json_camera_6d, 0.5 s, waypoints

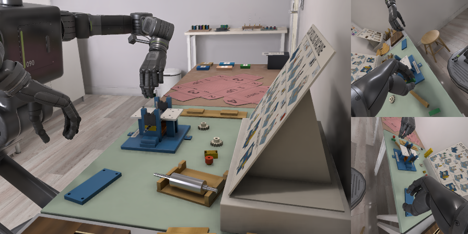R -269 39 748, 5 94 35, 83 -24 51, 30, tips 15 25 125, 21 69 126, 4 69 125, -13 70 121, -28 72 110. L -84 -77 1088, 3 96 29, 27 -29 92, 5, tips 16 -36 124, 24 -56 125, 7 -55 125, -9 -40 59, -20 -38 55. Base. Camera 402, -5 -94 -34
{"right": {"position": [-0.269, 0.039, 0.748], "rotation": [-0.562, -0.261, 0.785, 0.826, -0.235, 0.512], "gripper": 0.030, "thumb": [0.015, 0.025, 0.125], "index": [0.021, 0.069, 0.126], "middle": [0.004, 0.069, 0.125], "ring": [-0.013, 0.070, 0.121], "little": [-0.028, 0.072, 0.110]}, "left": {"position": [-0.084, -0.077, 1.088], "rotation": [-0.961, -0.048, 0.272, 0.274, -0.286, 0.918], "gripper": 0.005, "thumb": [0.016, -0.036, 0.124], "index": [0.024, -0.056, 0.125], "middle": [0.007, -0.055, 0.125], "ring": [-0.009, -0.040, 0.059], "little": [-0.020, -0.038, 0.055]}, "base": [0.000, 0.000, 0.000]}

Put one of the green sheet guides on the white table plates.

{"right": {"position": [-0.269, 0.039, 0.747], "rotation": [-0.561, -0.260, 0.785, 0.826, -0.235, 0.512], "gripper": 0.029, "thumb": [0.015, 0.025, 0.125], "index": [0.021, 0.069, 0.126], "middle": [0.004, 0.069, 0.125], "ring": [-0.013, 0.070, 0.122], "little": [-0.028, 0.072, 0.110]}, "left": {"position": [-0.094, -0.117, 1.007], "rotation": [-0.961, -0.048, 0.272, 0.274, -0.285, 0.918], "gripper": 0.000, "thumb": [0.016, -0.051, 0.119], "index": [0.022, -0.049, 0.122], "middle": [0.006, -0.047, 0.122], "ring": [-0.010, -0.040, 0.059], "little": [-0.019, -0.037, 0.056]}, "base": [0.000, 0.000, 0.001]}
